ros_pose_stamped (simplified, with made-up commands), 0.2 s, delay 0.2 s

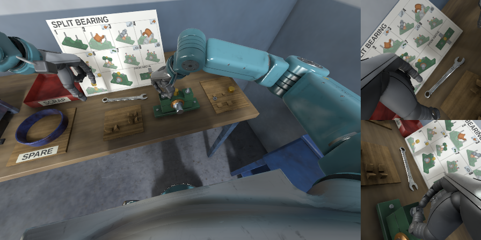R 497 -17 102, 0 0 -100, 78 63 0, 5, tips 17 32 106, 18 60 108, 6 45 63. L 496 216 181, 0 0 -100, -98 21 0, 40, tips 16 -9 124, 15 -84 126, 6 -43 74. Base. Camera 155 -14 449, 52 -11 -85, -20 -98 0
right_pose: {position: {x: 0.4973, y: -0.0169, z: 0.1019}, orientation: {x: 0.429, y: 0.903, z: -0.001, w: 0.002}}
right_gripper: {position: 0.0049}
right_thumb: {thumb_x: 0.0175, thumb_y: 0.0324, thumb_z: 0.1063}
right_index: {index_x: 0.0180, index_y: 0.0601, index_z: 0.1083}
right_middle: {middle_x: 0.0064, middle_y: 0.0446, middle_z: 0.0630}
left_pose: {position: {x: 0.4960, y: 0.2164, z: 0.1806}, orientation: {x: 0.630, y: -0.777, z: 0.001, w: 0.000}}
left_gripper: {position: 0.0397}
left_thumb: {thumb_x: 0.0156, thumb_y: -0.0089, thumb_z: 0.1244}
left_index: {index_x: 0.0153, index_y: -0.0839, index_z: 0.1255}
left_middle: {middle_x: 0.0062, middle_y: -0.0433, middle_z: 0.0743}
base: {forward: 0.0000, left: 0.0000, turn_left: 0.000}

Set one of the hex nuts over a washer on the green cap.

right_pose: {position: {x: 0.4966, y: -0.0185, z: 0.1008}, orientation: {x: 0.674, y: 0.739, z: -0.001, w: 0.001}}
right_gripper: {position: 0.0054}
right_thumb: {thumb_x: 0.0174, thumb_y: 0.0314, thumb_z: 0.1063}
right_index: {index_x: 0.0180, index_y: 0.0611, index_z: 0.1083}
right_middle: {middle_x: 0.0065, middle_y: 0.0447, middle_z: 0.0629}
left_pose: {position: {x: 0.4962, y: 0.2162, z: 0.1804}, orientation: {x: 0.630, y: -0.777, z: 0.001, w: 0.001}}
left_gripper: {position: 0.0395}
left_index: {index_x: 0.0154, index_y: -0.0842, index_z: 0.1255}
left_middle: {middle_x: 0.0062, middle_y: -0.0433, middle_z: 0.0744}
base: {forward: 0.0000, left: -0.0002, turn_left: 0.000}
